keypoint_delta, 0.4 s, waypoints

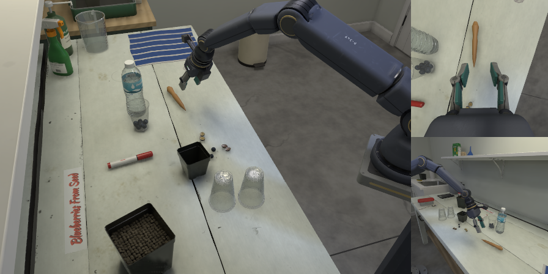R -48 658 997, -26 87 41, 84 0 54, 46. Camera 771, 0 67 74, 100 0 0

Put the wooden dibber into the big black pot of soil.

R458566523496487528501488518
